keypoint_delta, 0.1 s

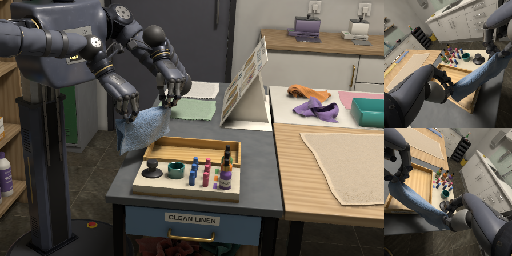R -168 521 1342, 4 100 6, 85 0 -53, 2, tips 16 40 123, 24 58 126, 7 56 125, -10 43 56, -22 41 51. L -63 521 1475, -8 99 -14, -69 4 72, 0, tips 18 -43 122, 24 -58 124, 6 -57 124, -10 -43 56, -22 -41 51. Base. Camera 689, 1 38 93, 100 -4 0

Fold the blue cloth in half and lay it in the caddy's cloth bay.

R499500499505500499497500503t501517493i497489496m498491495r500500500l501499501 L500500499501500500501500500t499487495i498508497m500508497r500500500l500500500
